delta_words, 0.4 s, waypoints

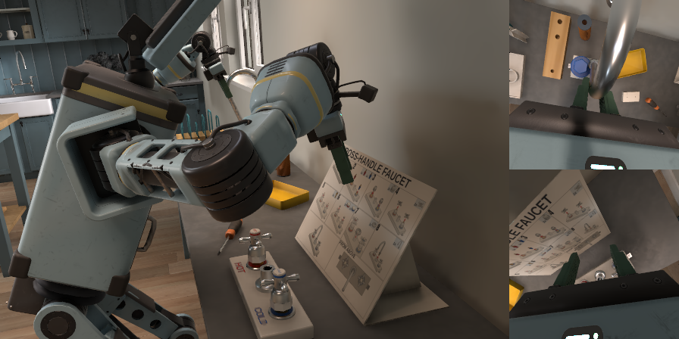R 155 263 819, 29 96 0, -16 5 -99, 56. L -112 208 1669, 36 93 8, 22 0 -98, 19. Base. Camera 570, -2 29 96, 100 7 0

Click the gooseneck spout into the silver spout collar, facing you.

R right 0 tipaway 0 L left 1 up 1 tipleft 1 close 18 B499438499
